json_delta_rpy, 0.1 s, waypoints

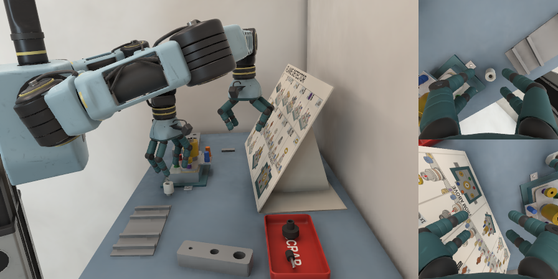R 527 -117 167, 0 0 -100, -64 77 0, 61, tips 19 -38 120, 19 38 120, -19 38 120, -19 -39 120. L 321 -64 90, 0 1 -100, -93 -36 -1, 44, tips 19 30 131, 19 -30 131, -19 -30 130, -19 30 131. Base. Camera 82 -861 423, 39 87 -31, 90 -43 -8

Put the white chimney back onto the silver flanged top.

{"right": {"position": {"x": 0.2, "y": 1.1, "z": 0.0}, "rotation": {"roll": -0.1, "pitch": -0.1, "yaw": -0.5}, "thumb": {"thumb_x": 0.0, "thumb_y": -0.4, "thumb_z": -0.2}, "index": {"index_x": 0.0, "index_y": -0.1, "index_z": 0.1}, "middle": {"middle_x": 0.0, "middle_y": 0.3, "middle_z": 0.0}, "ring": {"ring_x": 0.0, "ring_y": -0.1, "ring_z": 0.1}}, "left": {"position": {"x": -5.3, "y": -4.7, "z": -21.1}, "rotation": {"roll": -0.6, "pitch": 0.3, "yaw": -1.0}, "grip": 0.41, "thumb": {"thumb_x": 0.2, "thumb_y": -0.5, "thumb_z": -0.2}, "index": {"index_x": 0.0, "index_y": 0.0, "index_z": 0.1}, "middle": {"middle_x": 0.0, "middle_y": 0.3, "middle_z": 0.0}, "ring": {"ring_x": 0.0, "ring_y": -0.3, "ring_z": 0.0}}, "base": {"forward": 0.2, "left": -0.1, "turn_left": 0.0}}
